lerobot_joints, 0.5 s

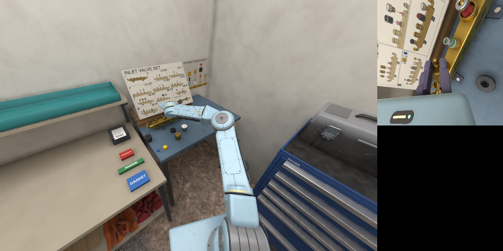R joints 19 69 71 73 76 -57 132, 839 120 964, 84 0 -54, -37 -74 -57, 15. Torso joints 460. Head -13 38. Camera 24 165 1460, 76 -18 -62, -23 -97 0
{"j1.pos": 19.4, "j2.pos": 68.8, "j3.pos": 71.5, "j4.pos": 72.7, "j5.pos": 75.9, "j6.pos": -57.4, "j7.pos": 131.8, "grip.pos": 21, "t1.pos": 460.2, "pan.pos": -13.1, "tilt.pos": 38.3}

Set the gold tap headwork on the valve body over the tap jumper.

{"j1.pos": 19.5, "j2.pos": 69.6, "j3.pos": 70.8, "j4.pos": 78.5, "j5.pos": 53.1, "j6.pos": -52.6, "j7.pos": 132.0, "grip.pos": 0, "t1.pos": 459.5, "pan.pos": -13.1, "tilt.pos": 38.2}
